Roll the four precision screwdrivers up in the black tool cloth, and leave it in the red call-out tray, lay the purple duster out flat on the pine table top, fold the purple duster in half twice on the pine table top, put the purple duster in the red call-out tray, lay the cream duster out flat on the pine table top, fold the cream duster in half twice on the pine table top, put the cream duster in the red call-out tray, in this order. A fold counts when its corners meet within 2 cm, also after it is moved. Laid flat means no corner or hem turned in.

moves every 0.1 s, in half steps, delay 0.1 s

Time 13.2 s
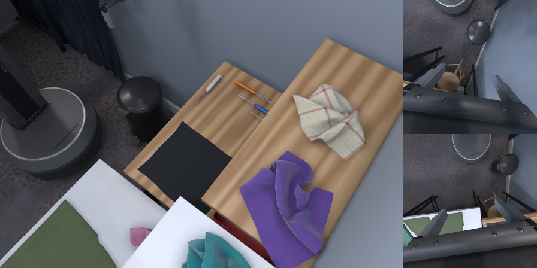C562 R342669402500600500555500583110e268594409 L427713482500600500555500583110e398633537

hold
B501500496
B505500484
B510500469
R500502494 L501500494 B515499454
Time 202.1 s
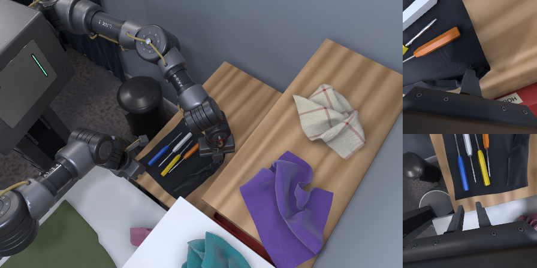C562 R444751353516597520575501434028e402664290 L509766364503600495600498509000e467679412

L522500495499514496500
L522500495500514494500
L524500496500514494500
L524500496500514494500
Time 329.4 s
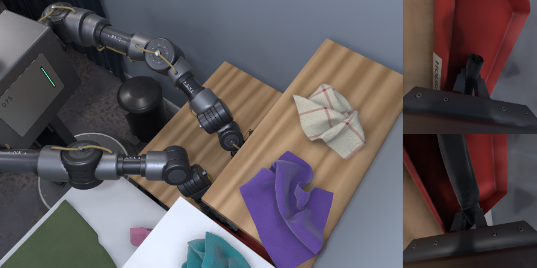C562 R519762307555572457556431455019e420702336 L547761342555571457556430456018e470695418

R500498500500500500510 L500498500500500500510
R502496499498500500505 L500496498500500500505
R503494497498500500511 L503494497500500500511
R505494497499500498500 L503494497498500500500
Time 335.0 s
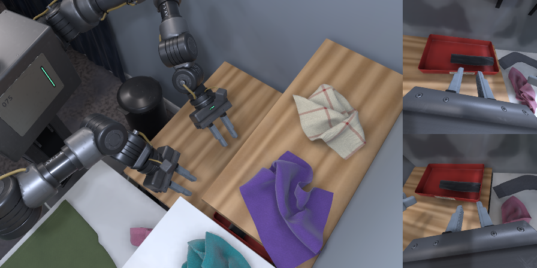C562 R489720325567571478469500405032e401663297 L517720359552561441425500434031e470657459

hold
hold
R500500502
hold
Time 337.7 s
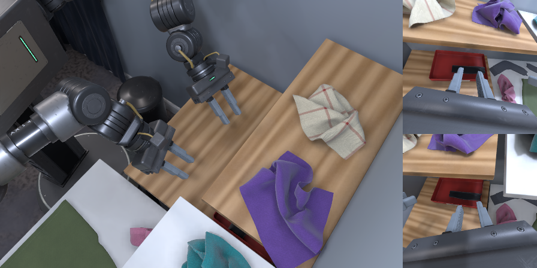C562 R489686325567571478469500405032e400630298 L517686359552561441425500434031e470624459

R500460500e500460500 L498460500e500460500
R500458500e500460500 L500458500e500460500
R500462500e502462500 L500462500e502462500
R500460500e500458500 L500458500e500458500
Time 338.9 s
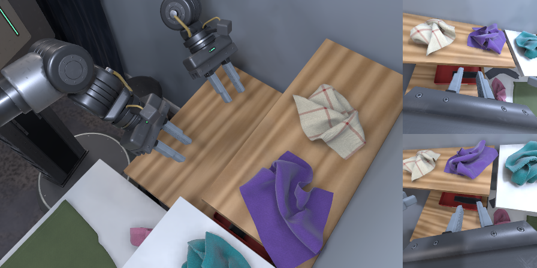C562 R489662325567571478469500405032e401604297 L517661359552561441425500434031e470598458

hold
R519504488 L518506480
R538512479 L533514461500502500500
R551518472 L544520449
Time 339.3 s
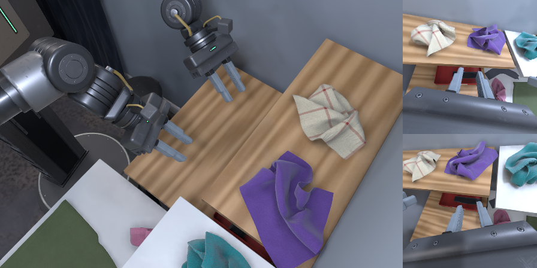C562 R491662324567571478469500405032e402606298 L519662357552561440425500434031e471600455

R553520468500500500497 L548522450502500500497
R553518470 L545520452
R550518475 L543518453
R547514477 L541516453
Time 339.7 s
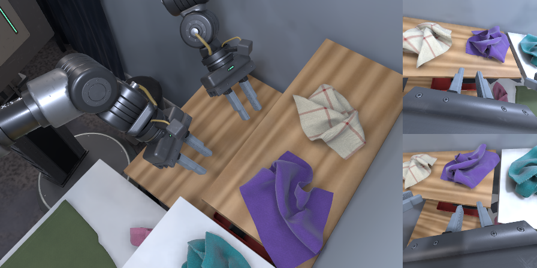C562 R502666318567571478469500405029e405611300 L528667346551562441424500434028e472606443

R548516475 L541516453
R550516473 L543518451
R551518472 L545520452
R551518472 L543520451
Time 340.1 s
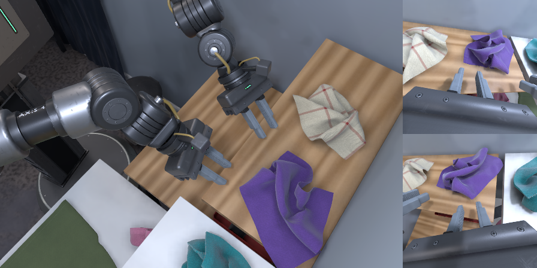C562 R512670313567571478469500405029e410616306 L537671337551562441424500435028e471614429

R546516474 L540518455
R528508486 L526510471
hold
R500496500
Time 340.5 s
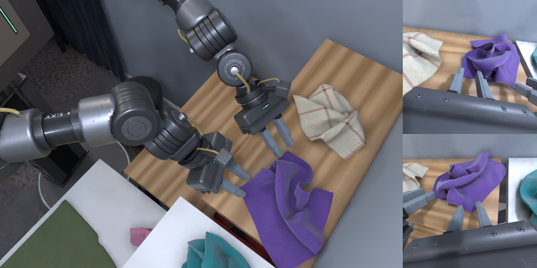C562 R520673308567571478469500405029e413620311 L544674329551562441424500435028e469621419

hold
hold
R500502500 L500500500500502500500
hold
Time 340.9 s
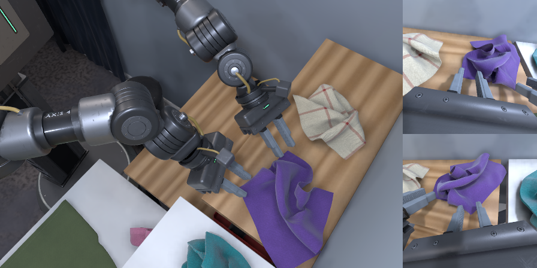C562 R520672309567571478469500405029e413620311 L544674329552562441424500434028e469621419

R500502498
hold
hold
hold
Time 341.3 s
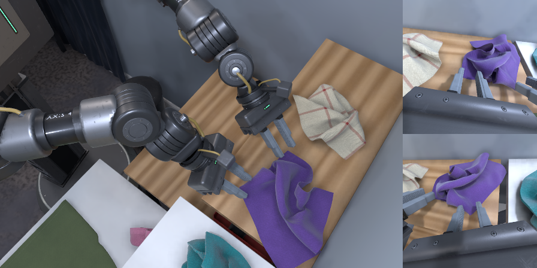C562 R520673308567571478469500405029e413620311 L544674329551562440424500435028e469621419

hold
R504506499 L503506497
R507512498 L506510493
R509516498 L509514490500498500500
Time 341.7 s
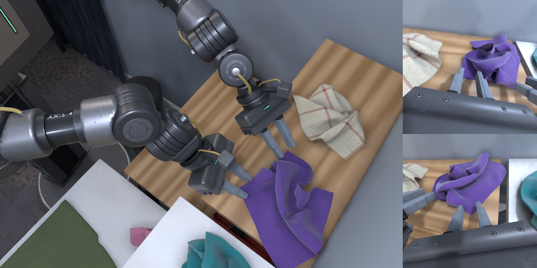C562 R520674308567571478469500405029e413620312 L544674329551562440424500435028e469621419

R509516496 L511514490
R509516496 L509512490
R509514498 L508512494
R506510500 L505510495499500498500
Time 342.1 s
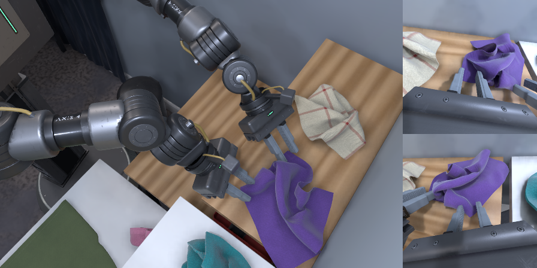C562 R522677308567571478469500405029e415624314 L546677327551562441424500434028e467626414

R504508499 L503508497
R504506499 L503506497
R504506499 L501506496500500500497
R502506499 L501506496
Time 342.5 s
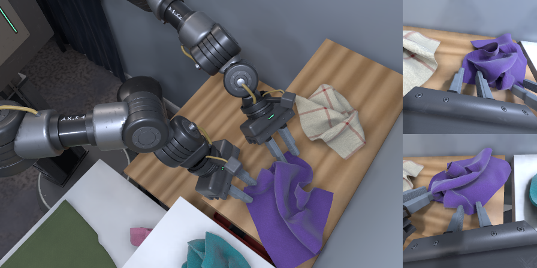C562 R523679308567571478469500405029e416625316 L547679326552561440424500434025e466629412

R502506499 L502506499
L502506499
R502506500502500500500
hold
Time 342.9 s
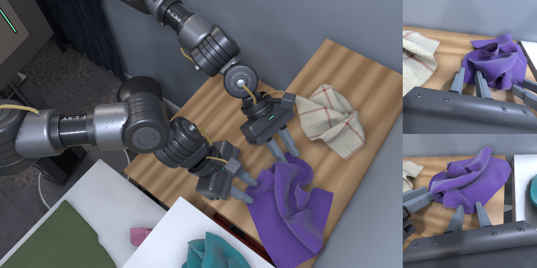C562 R524679307568570478469500405029e416626316 L547679326552561440424500434025e466629412

L500506498501500502503
hold
hold
L500506498500500500500
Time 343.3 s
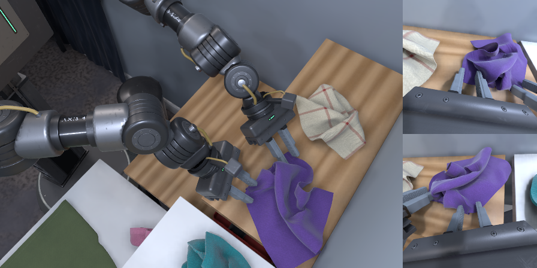C562 R524679307568570478469501405029e416626316 L547679326552561440424500434028e466630411

L502506499500500500497
hold
hold
hold
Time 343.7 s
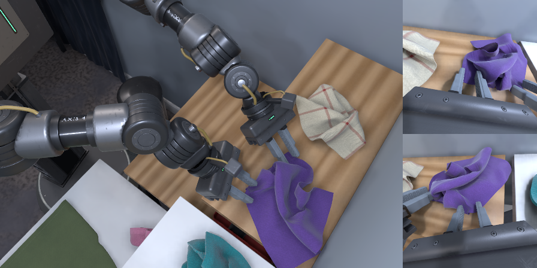C562 R524679307568570478469501405029e416626316 L547679326552561440424500434025e466630411

hold
R502506500500500502496 L500506498500500500496
hold
hold
L500506500501500502500
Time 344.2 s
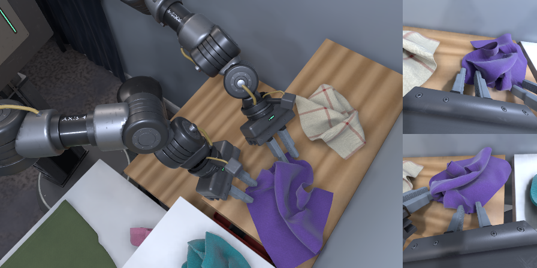C562 R524679308567571478469500405025e416626317 L547679326552561440425500434021e466629412

R500506498500500500496 L500506500501500502497
hold
hold
hold
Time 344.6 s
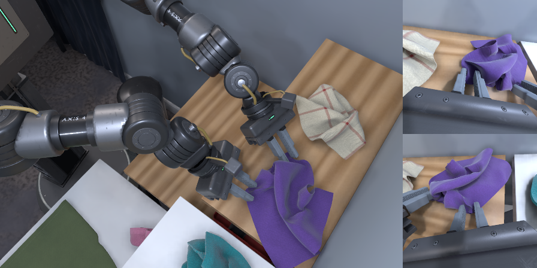C562 R524679308568570478469500405021e416626316 L547679326552561440425500434018e466629412

R500506498500500502496 L500506498502500500496
hold
L500506498
hold
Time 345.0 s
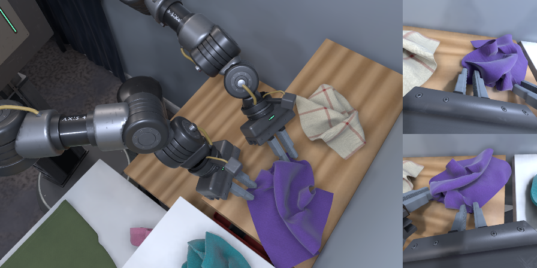C562 R524679308568570478469500405017e416626316 L547679326552561440425500434014e466629411

R500506498501500502496 L500506498500500500497
hold
hold
hold
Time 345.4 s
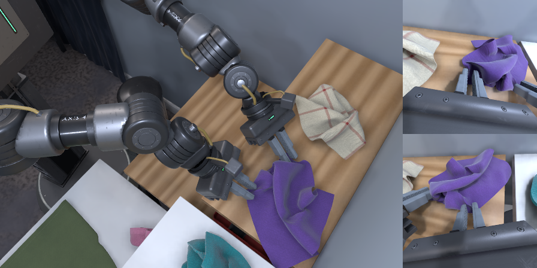C562 R524679308567571479469500405013e416626316 L547679326552561440425500434012e466629412

R500506498500500500497 L500506498501500502497
R500506498500500500506
hold
R502506499500500502490
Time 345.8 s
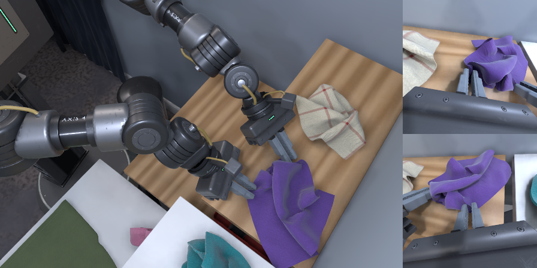C562 R524679307568570478469501405010e416626316 L547679326552561440425500434008e466630411

R502506499500500502497 L500506498500500500497
R502506500500500502506
L500506500500500500505
R502506500500500500497
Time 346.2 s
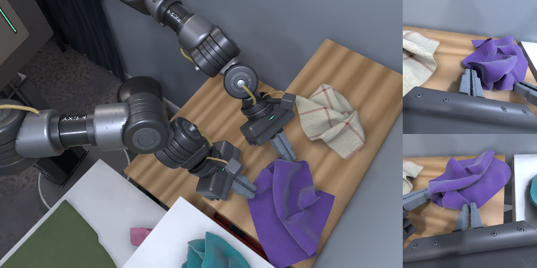C562 R524679307567571478469500405006e416626317 L547679326552561440425500434002e466629411

L500506498501500502500
hold
R500506500501500502505
hold
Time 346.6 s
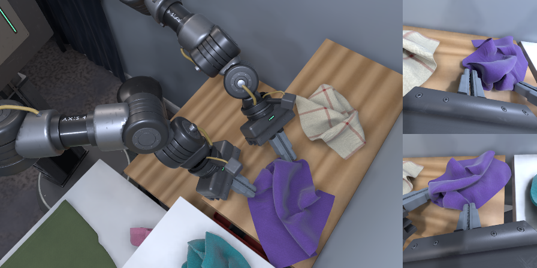C562 R524679307568570478469500405002e416626316 L547679326552561440425500434005e466630411

hold
R502502499500500500500 L502502499500500500500
hold
hold
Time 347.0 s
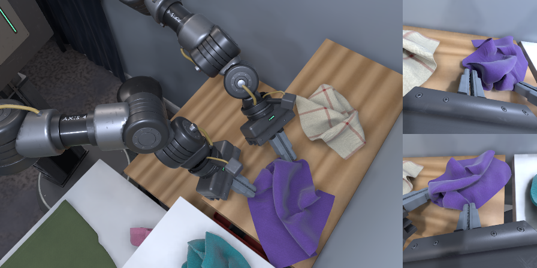C562 R524679307568570478469500405005e416626317 L547679326552561440425500434005e466630411

R500502500 L500502500
hold
R500502500500500500497 L500502500500500500497
hold
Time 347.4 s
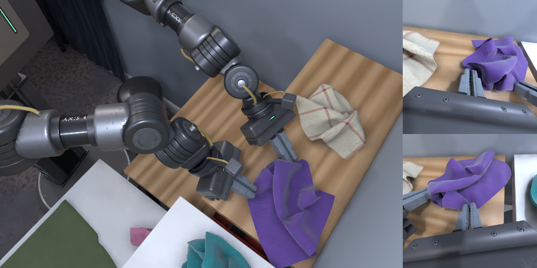C562 R524679307568570478469500405005e416626316 L547679326552561440425500434005e466629412

hold
hold
hold
hold
R500490500500500500504 L497490503500500500504
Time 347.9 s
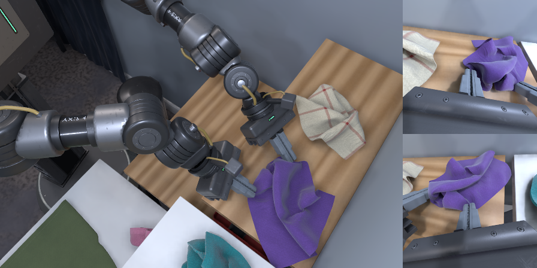C562 R524679307568570478469500405002e416626316 L547679326552561440425500434002e466629412

R498476501 L494478509
R495466503 L492468515
R490466506 L489468518
R485470511 L482468522501502502500
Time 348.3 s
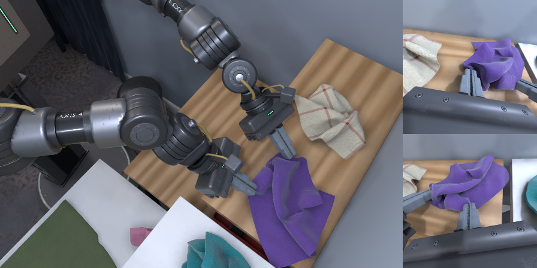C562 R523675308568570478469500405002e415623316 L546675328553561440425500434002e468625415

R480472514500500502500 L477470527503504503500
R476472514 L473474532503506503500
R472474520 L472476536503506503500
R472476520 L472476538503506505500
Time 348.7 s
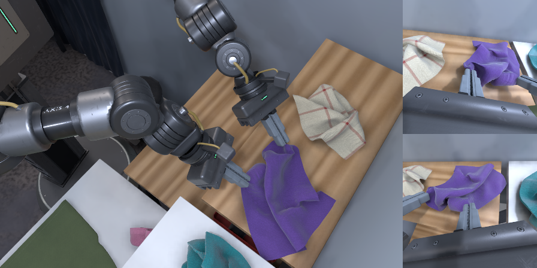C562 R519669310567571478469500405002e413618313 L542669333550563440423500436002e470617424

R469478523 L469476540503506505500
R465482522501498502500 L466482543505508503500
R461486525 L466486545505508503500
R458490529501498502500 L465490547505508503500
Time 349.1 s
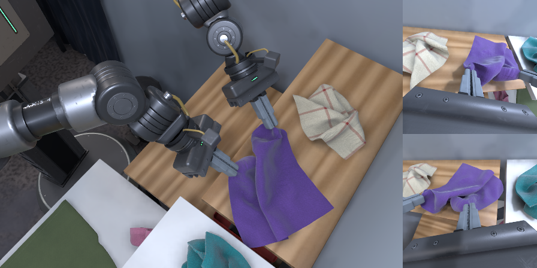C562 R513665315567571479470500405002e410613308 L535665342546565440420500440002e472609435

R455492530501498502500 L467490549503508503500
R455492530501496502500 L466492551503508503500
R455492532501496504500 L466492551503508503500
R455492530 L465492549505508503500e495474552
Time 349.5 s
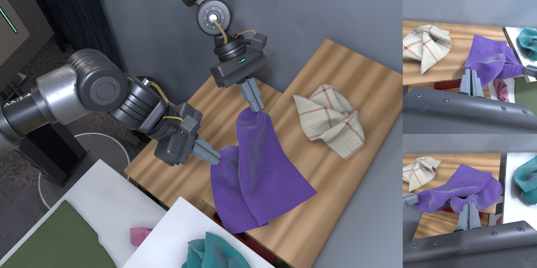C562 R502663322566572481472500404002e406609302 L528663353541568439417500444002e472604451

R455494532501498502500 L465494549505508503500
R455496532501498502500 L465496549505506503500
R455498532501498504500 L463500546505506503500
R455500532501496504500e489474501 L464498545505506503500
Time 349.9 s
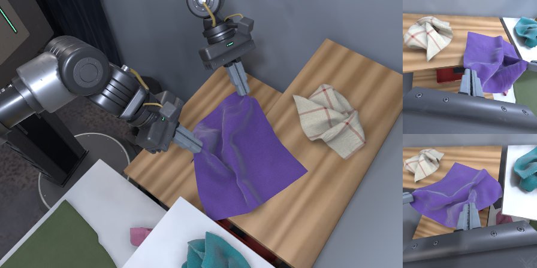C562 R493662328565574482473500404002e404606300 L520662363537571440415500448002e471600461

R454502534e486466505 L463500546505506503500
R454500534499496504500e488468505 L463500546505504503500
R454500534501496504500e490470508 L462500544505504503500
R454502534e487466509 L464500545505506503500
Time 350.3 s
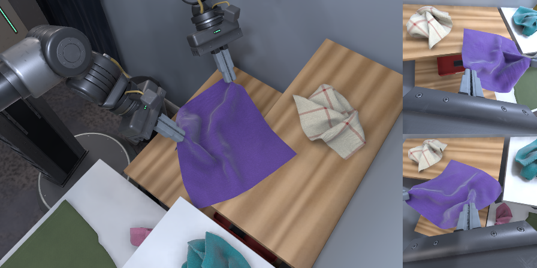C562 R485662334564575484475500403002e402602301 L514662371534573441413500451002e470598469

R453502531501498502500e489468512 L464504545505506503500
R454502534501496504500e488468514 L464502545505506503500
R457502530e488466515 L466502543505504503500
R472500520e491474512 L477500527
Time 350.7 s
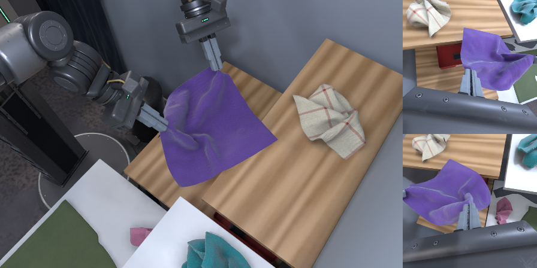C562 R475663342563576485477500403002e399593304 L506662381530576442411500454002e467596480

L489500510501502502500
hold
hold
R500502498
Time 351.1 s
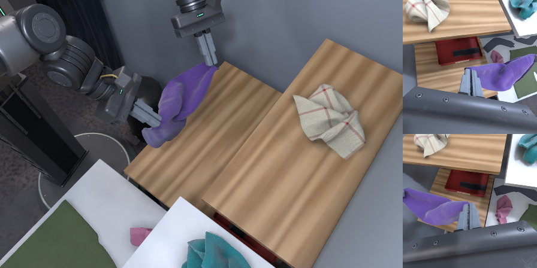C562 R474663343563577486477500403002e398592304 L504663382529577443411499455002e467596481

hold
hold
L500496502
L500498502
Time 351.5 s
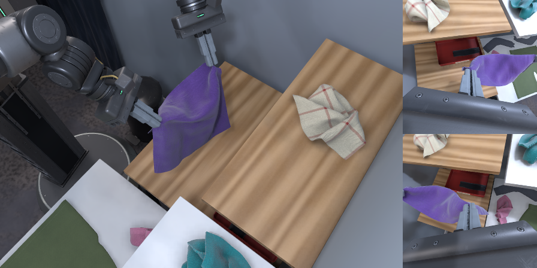C562 R473662343563577485477500403002e398592304 L504662383529577443411500455002e467596481

hold
hold
hold
hold
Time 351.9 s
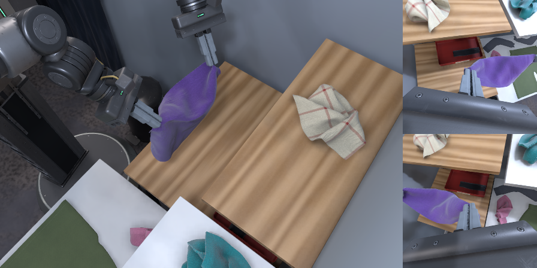C562 R473663343563577486477500403002e398592304 L504662383529577443411500455002e467596481

hold
hold
hold
hold
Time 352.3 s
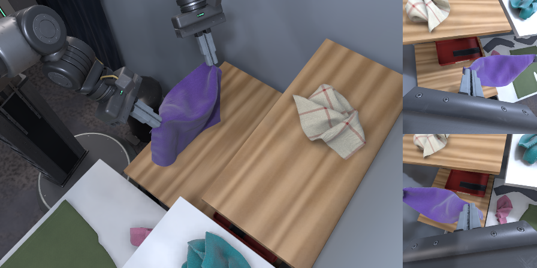C562 R473663343563577486477500403002e398592304 L504662383529577443411500455002e467596481

hold
hold
hold
hold
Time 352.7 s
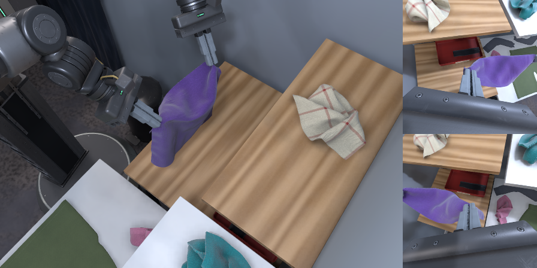C562 R473663343563577486477500403002e398592304 L504662383529577443411500455002e467596481

hold
hold
hold
hold
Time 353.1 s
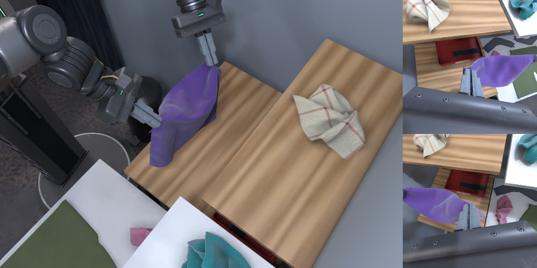C562 R473663343563577486477500403002e398592304 L504662383529577443411500455002e467596481

hold
hold
hold
hold
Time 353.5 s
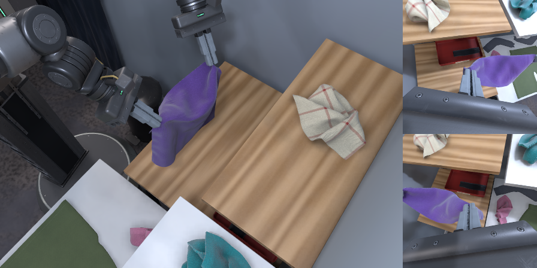C562 R473663343563577486477500403002e398592304 L504662383529577443411500455002e467596481

hold
hold
hold
hold
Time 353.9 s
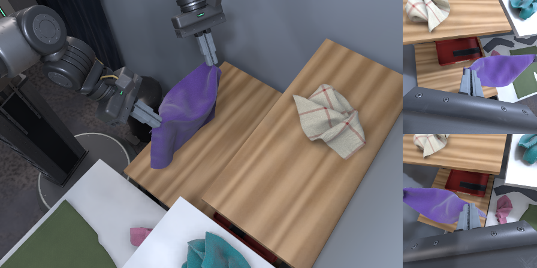C562 R473663343563577486477500403002e398592304 L504662383529577443411500455002e467596481

hold
R513508491 L519508499
R525518482500502502500 L538518497
R533526475500504500500 L549526494
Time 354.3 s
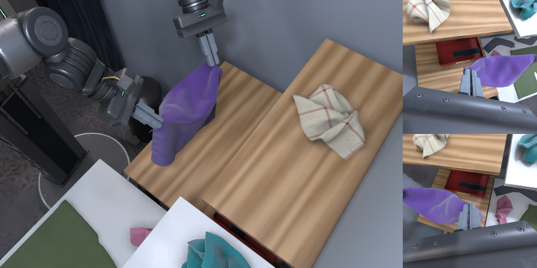C562 R475664341562577485477500403002e399594304 L508664383529577443411500455002e468597480

R533526475500506500500 L551528494500500498500
R531526475500506500500 L549526494
R529522476 L543524494e510512478
R526524478500504498500 L537526491e511514474
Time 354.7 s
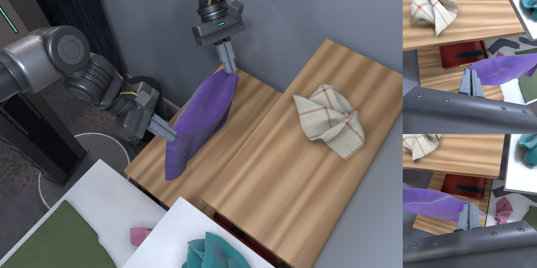C562 R482670336561577483473500404002e402599304 L518669381529577443411500455002e470601476

R528526478 L536528487
R529530476500502500500 L535530482
R531532477500502500500 L534530482
R528530478 L531530483
